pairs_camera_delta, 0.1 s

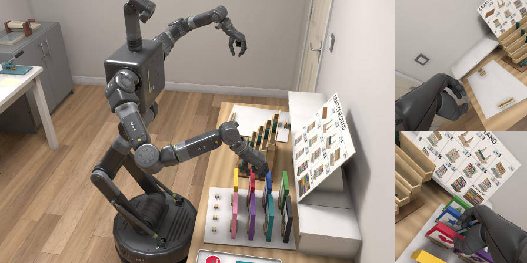R 222 165 1434, 1 83 56, 99 5 -10, 28, tips 15 25 124, 24 68 125, 6 69 126, -10 40 66, -22 39 60. L 208 -415 1941, 1 82 57, -96 -14 23, 16, tips 15 -31 124, 24 -62 126, 6 -63 125, -10 -40 66, -21 -39 60. Base. Camera 1128, -1 -82 -57

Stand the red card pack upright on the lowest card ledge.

R: position x=-1 y=+11 z=+9 rotation rx=+0.7 ry=-0.4 rz=-0.3 grip=+1 thumb thumb_x=+0 thumb_y=+0 thumb_z=+0 index index_x=+0 index_y=+0 index_z=+0 middle middle_x=+0 middle_y=+0 middle_z=+0 ring ring_x=+0 ring_y=-1 ring_z=+0 little little_x=+0 little_y=-1 little_z=+0 | L: position x=+0 y=+0 z=+0 grip=-1 thumb thumb_x=+0 thumb_y=+0 thumb_z=+0 ring ring_x=+0 ring_y=+0 ring_z=+0 little little_x=+0 little_y=+1 little_z=+0 | base forward=+0 left=+0 turn_left=+0.0
